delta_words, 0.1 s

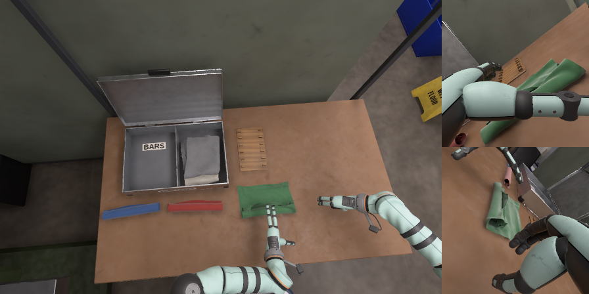R 406 974 125, -20 98 5, -94 -21 25, 40, tips 12 13 104, 18 66 105, 4 66 105. L 199 992 43, 14 92 38, 15 36 -92, 81, tips 77 16 76, 23 -120 81, 4 -128 87. Base. Camera 1891, 0 94 35, 100 0 0

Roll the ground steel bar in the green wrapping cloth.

R open 1t500500500i500500500m500500500 L right 2 down 7 away 1 tipaway 1t510498488i500500500m500499499
